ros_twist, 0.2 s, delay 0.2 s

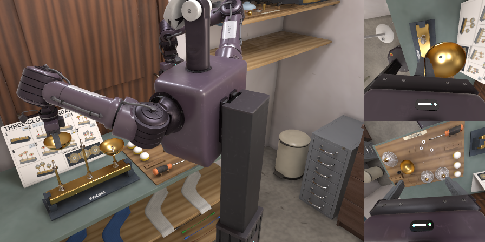R 424 -370 364, -7 -3 -100, 48 88 -6, 110. L 582 210 291, 0 0 -100, 84 -54 0, 3. Base. Camera -401 730 933, 51 -71 -49, -82 -56 -4

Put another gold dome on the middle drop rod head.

right_twist: {linear: {x: -0.001, y: 0.003, z: 0.002}, angular: {x: 0.00, y: 0.00, z: 0.00}}
right_gripper: {position: 0.110}
left_twist: {linear: {x: -0.063, y: 0.122, z: -0.014}, angular: {x: -0.02, y: 0.00, z: 0.00}}
left_gripper: {position: 0.000}
cmd_vel: {linear: {x: 0.000, y: 0.000}, angular: {z: 0.00}}
